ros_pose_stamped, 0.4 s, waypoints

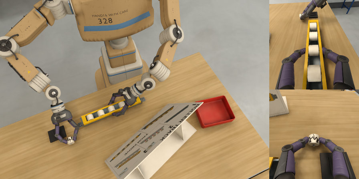R 591 -376 27, 78 5 -62, 6 -100 0, 26, tips 0 -22 146, 0 20 146. L 501 -146 38, 10 -81 -57, -99 -13 0, 38, tips 0 27 145, 0 -27 146. Base. Camera 943 -119 1024, -46 10 -88, 27 96 -4
right_pose: {position: {x: 0.5910, y: -0.3756, z: 0.0274}, orientation: {x: -0.899, y: -0.027, z: -0.437, w: 0.012}}
right_gripper: {position: 0.0256}
right_thumb: {thumb_x: 0.0000, thumb_y: -0.0218, thumb_z: 0.1456}
right_index: {index_x: 0.0000, index_y: 0.0204, index_z: 0.1460}
left_pose: {position: {x: 0.5008, y: -0.1464, z: 0.0383}, orientation: {x: 0.664, y: -0.586, z: 0.348, w: 0.306}}
left_gripper: {position: 0.0377}
left_thumb: {thumb_x: 0.0000, thumb_y: 0.0270, thumb_z: 0.1454}
left_index: {index_x: 0.0000, index_y: -0.0273, index_z: 0.1461}
base: {forward: 0.0000, left: 0.0000, turn_left: 0.000}

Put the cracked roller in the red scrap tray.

right_pose: {position: {x: 0.5859, y: -0.3717, z: 0.0809}, orientation: {x: -0.899, y: -0.027, z: -0.437, w: 0.012}}
right_gripper: {position: 0.0106}
right_thumb: {thumb_x: 0.0000, thumb_y: -0.0085, thumb_z: 0.1409}
right_index: {index_x: 0.0000, index_y: 0.0023, index_z: 0.1396}
left_pose: {position: {x: 0.4991, y: -0.1453, z: 0.0209}, orientation: {x: 0.666, y: -0.587, z: 0.346, w: 0.305}}
left_gripper: {position: 0.0229}
left_thumb: {thumb_x: 0.0000, thumb_y: -0.0051, thumb_z: 0.1314}
left_index: {index_x: 0.0000, index_y: 0.0196, index_z: 0.1208}
